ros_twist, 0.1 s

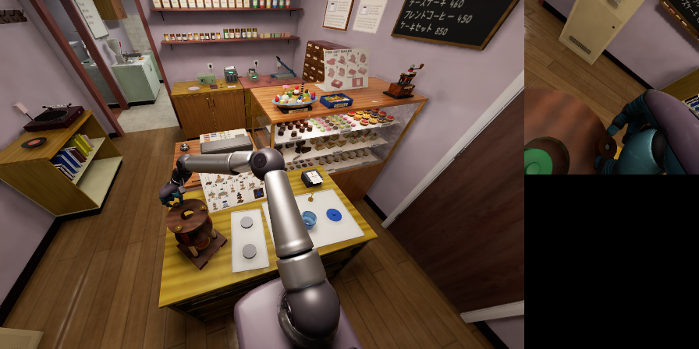R 593 360 326, 1 -1 -100, 5 100 -1, 16, tips 16 25 125, 15 68 125, 6 44 74, -9 40 66, -21 39 60. Base. Camera 22 129 978, 68 -22 -70, -30 -95 0

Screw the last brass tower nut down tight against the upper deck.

twist: {linear: {x: -0.001, y: 0.000, z: -0.004}, angular: {x: -0.04, y: 0.00, z: 0.09}}
gripper: {position: 0.013}
thumb: {thumb_x: 0.000, thumb_y: 0.000, thumb_z: 0.000}
index: {index_x: 0.000, index_y: 0.000, index_z: 0.000}
middle: {middle_x: 0.000, middle_y: 0.000, middle_z: 0.000}
ring: {ring_x: 0.000, ring_y: 0.000, ring_z: 0.000}
little: {little_x: 0.000, little_y: 0.000, little_z: 0.000}
cmd_vel: {linear: {x: 0.000, y: 0.000}, angular: {z: 0.00}}
